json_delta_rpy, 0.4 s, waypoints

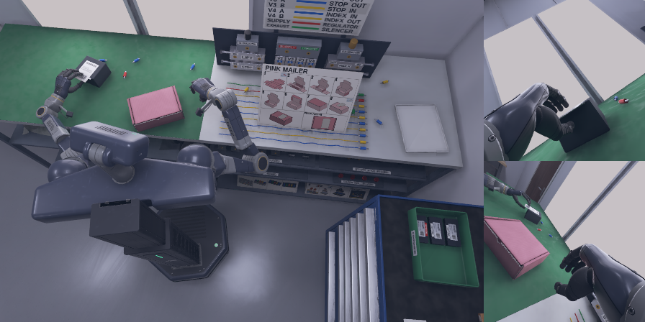R 473 -218 1022, 31 22 -93, 76 53 38, 29, tips 15 25 125, 21 69 125, 4 69 125, -12 70 121, -28 72 109. L 713 364 925, 74 -48 -47, -39 25 -88, 30, tips 15 -24 124, 21 -69 125, 4 -69 125, -12 -70 122, -28 -72 109. Base. Camera -324 -330 2140, 38 -3 -92, -12 -99 -1

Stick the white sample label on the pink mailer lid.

{"right": {"position": {"x": -0.1, "y": 0.2, "z": 0.1}, "thumb": {"thumb_x": 0.2, "thumb_y": 0.0, "thumb_z": 0.1}, "index": {"index_x": 0.0, "index_y": 0.1, "index_z": 0.1}, "middle": {"middle_x": 0.0, "middle_y": 0.2, "middle_z": -0.2}, "ring": {"ring_x": 0.0, "ring_y": -0.1, "ring_z": 0.0}, "little": {"little_x": 0.0, "little_y": -0.2, "little_z": 0.0}}, "left": {"position": {"x": 1.0, "y": -0.6, "z": 0.1}, "rotation": {"roll": 0.1, "pitch": 0.4, "yaw": 0.2}, "grip": 0.24, "thumb": {"thumb_x": 0.0, "thumb_y": -4.5, "thumb_z": 0.0}, "index": {"index_x": 0.0, "index_y": 4.5, "index_z": 0.0}, "middle": {"middle_x": 0.0, "middle_y": 4.5, "middle_z": 0.0}, "ring": {"ring_x": 0.0, "ring_y": 5.5, "ring_z": 0.0}, "little": {"little_x": 0.0, "little_y": 5.0, "little_z": 0.0}}, "base": {"forward": 0.1, "left": 0.1, "turn_left": 0.0}}
